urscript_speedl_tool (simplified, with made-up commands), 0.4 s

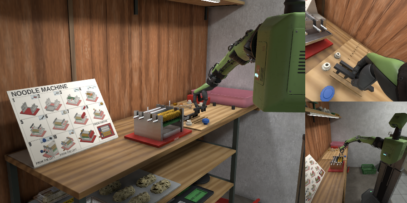R 260 385 1578, 2 100 -7, -82 5 57, 8, tips 15 34 124, 24 57 125, 7 57 126, -10 41 57. Base. Camera 469, 0 22 98, 100 0 0

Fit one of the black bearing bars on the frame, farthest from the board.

speedl(in_tool([0.006, -0.009, -0.139, 0.02, 0.20, -0.10]), a=5)
rq_move(255)
set_thumb([0.000, 0.000, 0.000])
set_index([0.000, 0.000, 0.000])
set_middle([0.000, 0.000, 0.000])
set_ring([0.000, 0.003, -0.002])
set_base([0.000, 0.000, 0.000])
